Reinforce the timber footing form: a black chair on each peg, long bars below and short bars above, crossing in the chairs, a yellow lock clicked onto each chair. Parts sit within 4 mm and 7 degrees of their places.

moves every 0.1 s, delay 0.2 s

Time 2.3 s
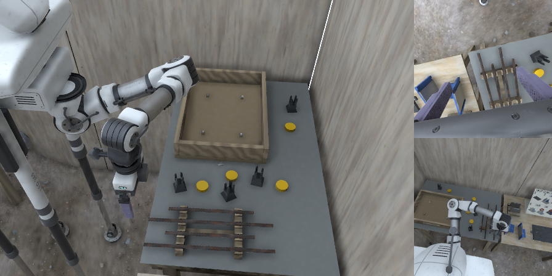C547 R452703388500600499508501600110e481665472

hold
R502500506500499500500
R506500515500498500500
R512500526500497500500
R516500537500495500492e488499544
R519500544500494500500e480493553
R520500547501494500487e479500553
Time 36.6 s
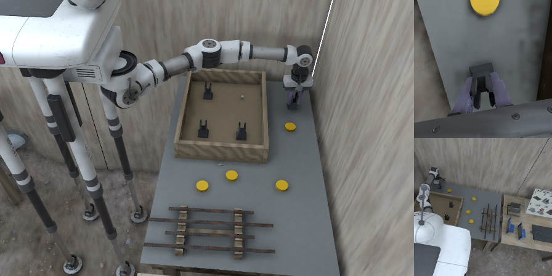C547 R593756545500600499400500496027e502695543

R475458506499503500500
R466466508499502500500
R458476510500502501500
R453486511500503501500
R451493512499503501500
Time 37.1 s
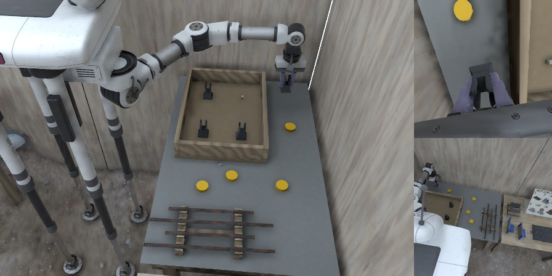C547 R580735548501600499400501500027e491684554

R450497511499503501500
R450500511
R451501511500502500500e453505522
R455501510499503500500e456506518
R465501508
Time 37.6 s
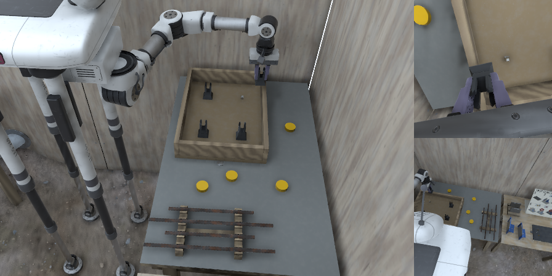C547 R554732554501600500400501505027e467681570

R475501506500501501500
R487501503
R496500501
hold
hold
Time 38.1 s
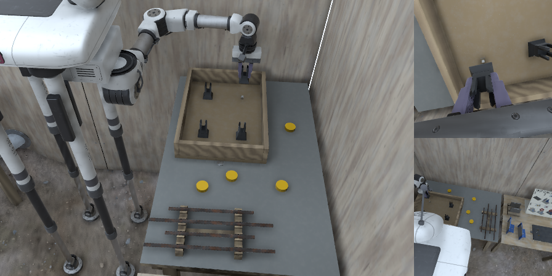C547 R540732557500600499400500508027e451682576

R500509500
R500520500
R500532500
R500539500
R500536501
R500529500
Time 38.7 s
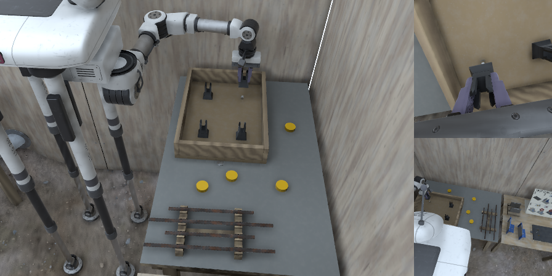C547 R540740557500600499400500508027e451686577

R500521500
R500515500
R500512500
R500511500
R500507500
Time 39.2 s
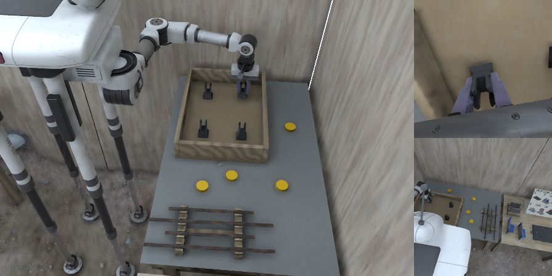C547 R540754557500600499400500508027e451693577

hold
hold
R500501500499500500527
hold
hold
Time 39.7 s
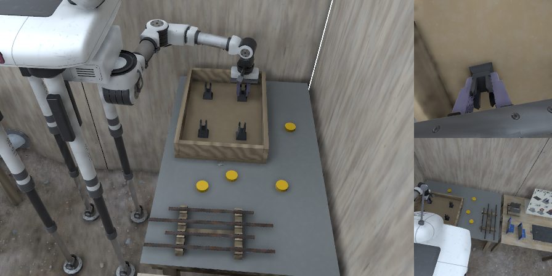C547 R540757557500600499400500508027e451694577

hold
hold
hold
R500499500
hold
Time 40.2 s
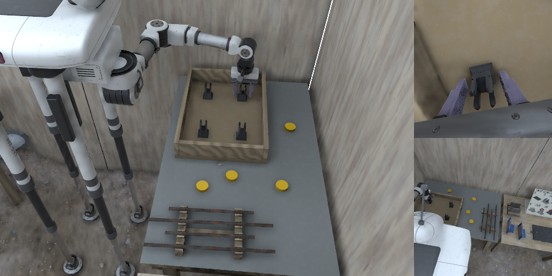C547 R540757557500600499400500508054e451695577

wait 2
R500489500
R500477498500502500500
R497467488501505500500
R495464476500508500500
R492470463500510500500
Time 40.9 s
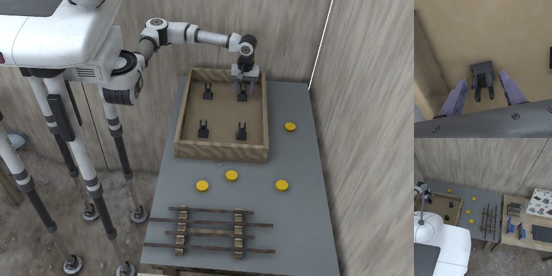C547 R540753557500600499400500509054e451692577

R491480453500512500497
R490488448500513500500e510497497
R489493447500513501500
R489497446499513501500
R489499446499513500500
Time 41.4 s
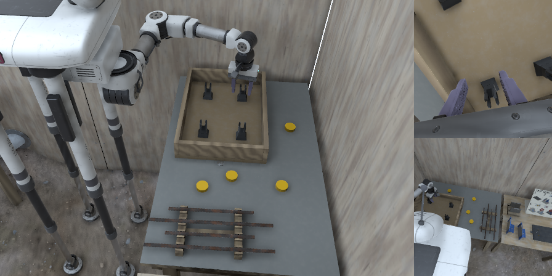C547 R536739537501600500404501528054e453685576

R489500446500513500500
R489500446500513500497
R489500446499513500500
R489500446499513500500
R489500446500513500500
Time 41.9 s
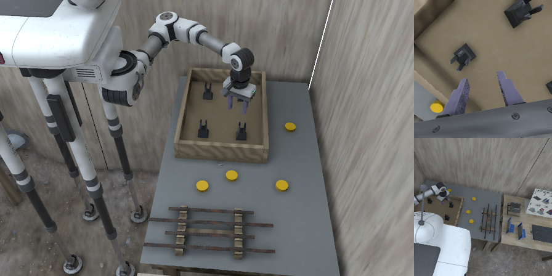C547 R529738508500600500413500550048e465684572

R489500446500513500497
R489500447499513500500
R489500447499513500500
R489500446500513500500
R489500446500513500500
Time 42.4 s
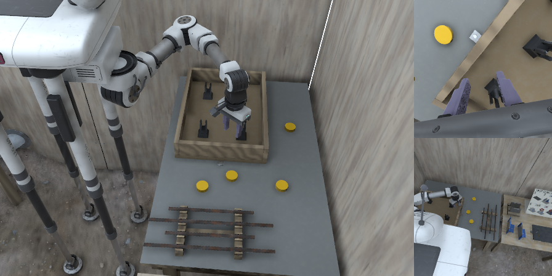C547 R523738479500600499428500569045e483682561

R489500446500513500500
R489500446499513500496
R490500446499513500500
R490500447500513499495e529503452
R489500447500513499500e526503448
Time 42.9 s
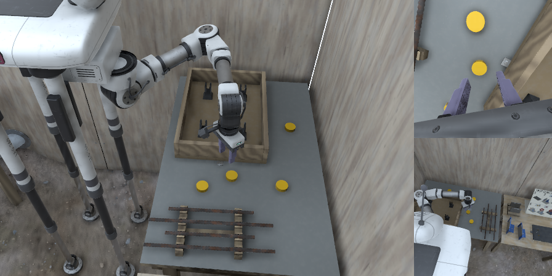C547 R517738450500600499447500585045e503680540

R489500446500513500500e522500448
R489500446499513500500
R489500446499513500500
R489501446500513500500
R489502446500513500497
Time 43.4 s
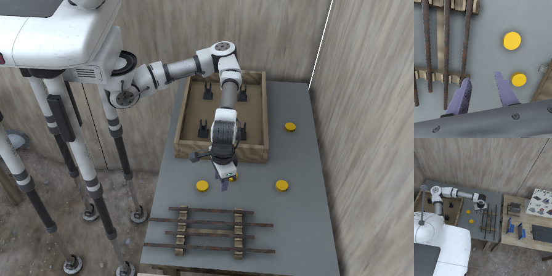C547 R511738422500600500469500595040e516680512

R489505447499513499500
R489509448499513499496
R490515451500512500500
R492521457500511500500
R494524472499509500500
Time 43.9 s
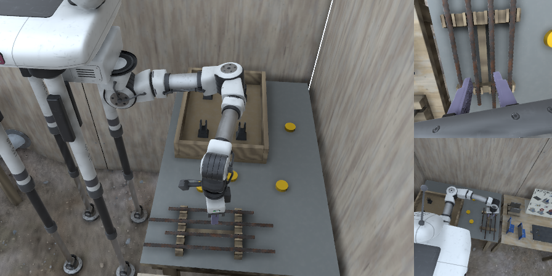C547 R504740393500600499492501600036e519682483

R497522487499506500500
R499513496
hold
R501500500
hold
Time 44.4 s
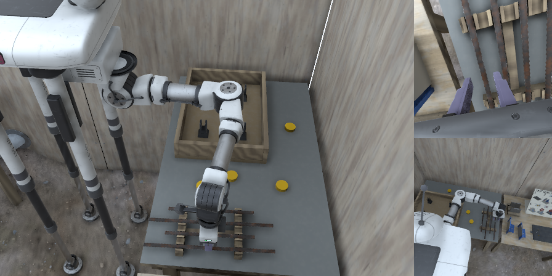C547 R502751380500600500506500600036e517687470

hold
R500500500
R500504500
R500512500
R499519501
R499521501
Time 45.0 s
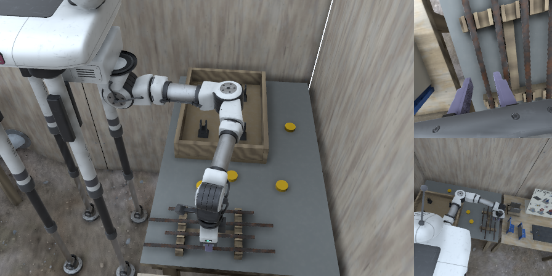C547 R502751380500600499506501600036e517688470

R500519500
R500515500
R500510500
R500505500
hold
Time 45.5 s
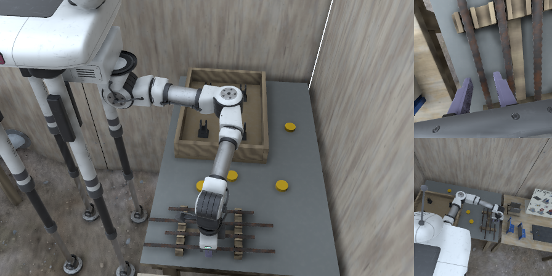C547 R502761380500600499506501600036e517692469

hold
R500499500500500500464
hold
R500500500
hold
hold
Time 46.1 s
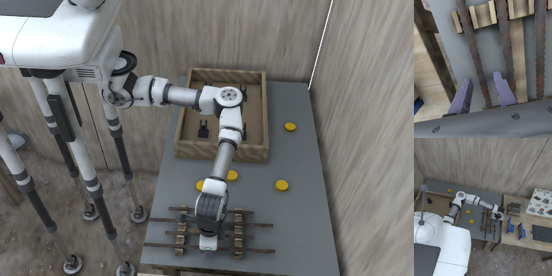C547 R502762380500600499506501600036e517693469

hold
hold
hold
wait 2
R500489500
R500476502500499500500
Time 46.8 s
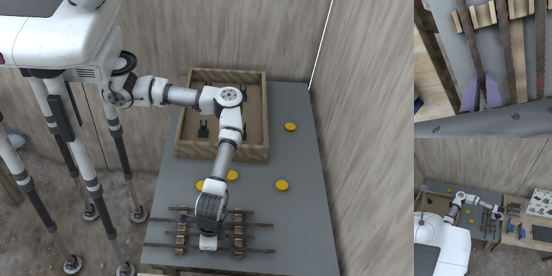C547 R502762380500600499506501600011e517693469

R502463510500494499500
R505457521500490500500
R508463534500487500500e504484536
R511473545500485500500e503488545
R512483551500484500500
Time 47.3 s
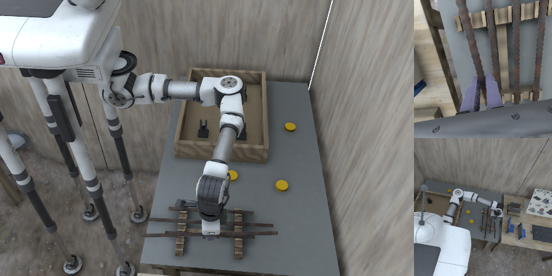C547 R503746386501600499496501600011e518686474

R513489554500484500500
R512495555500484501500
R513498555500484501500
R513499555500484500500
R513499555501484500500
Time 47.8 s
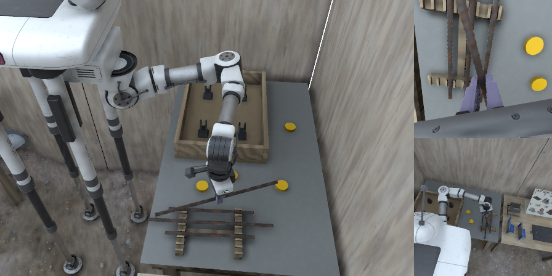C547 R510740414500600499466501594011e518681502

R512499555501485500500
R512499555500485500500
R513499554500484500500
R513499554500484501500
R512499554500484501500e468504544
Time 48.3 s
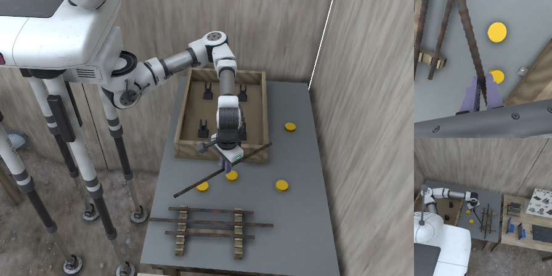C547 R517740443501600499441502581011e508680531

R512499555500484500500e466505540
R513499555501484500500
R513499554501484500500
R512499554500484500500
R512499554500485500500
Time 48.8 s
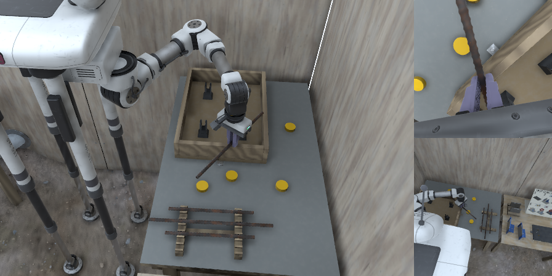C547 R524740472500600499420501559011e490682555

R513499555500485500500
R513499555501484500500
R512499554501484500500
R512499554500484500500
R512499553500485500500
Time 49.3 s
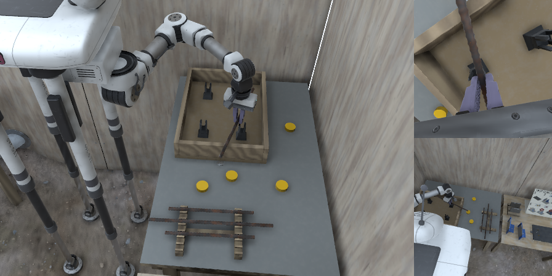C547 R531740502500600499406501534011e471683568

R512499549500486500500
R510498539501489500500
R506498528501493500500
R503499514
R501499505500499500500
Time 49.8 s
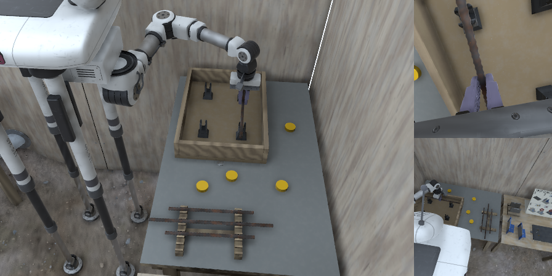C547 R537740526500600499400500510011e460683574

hold
hold
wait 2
R500508500
R499516501
R499519501
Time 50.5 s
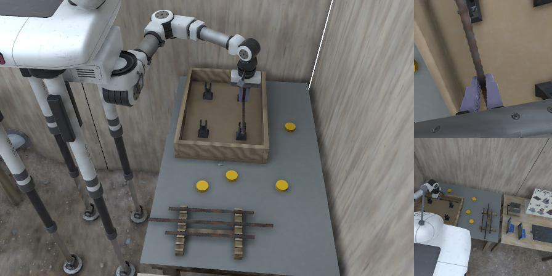C547 R537740529500600499400500508011e459683574

R500516500
R500515500
R500515500
R499515500
R500513499
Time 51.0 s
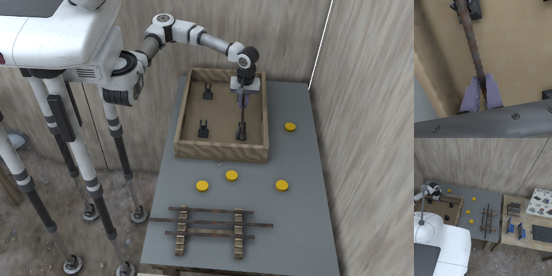C547 R537749529500600499400500508011e459687575

R500508500
hold
hold
R500504500500501500524
hold
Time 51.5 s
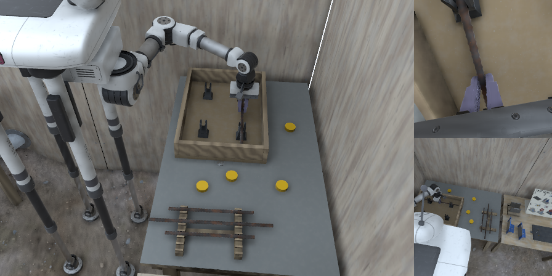C547 R537754529500600499400501508011e459690575

hold
R500502500500500500500
hold
hold
hold
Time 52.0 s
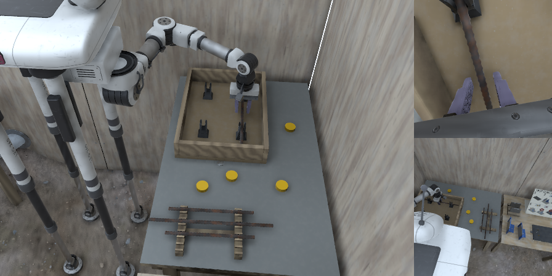C547 R537755529500600499400501508035e459690575

hold
R500489500e500500500
R500478498500501500500e499492500
R497471487500506500500e503485498
R493470474500510500500e506485497
R490475462500514500500
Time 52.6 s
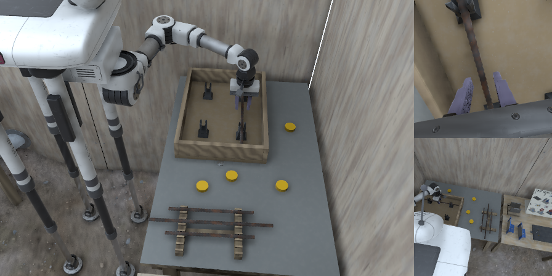C547 R537749528501600499400501510035e459689575

R488485454500516500500
R487492449500518500500
R487495448500518500500
R487497449500517500500
R486499449500517500500
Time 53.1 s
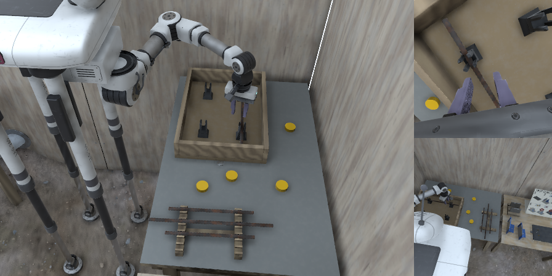C547 R531740505501600499407501537035e466683571

R486500448500517501500
R487500448500517501500
R487501449499517500500
R487501449499518500500
R487500449500518500500
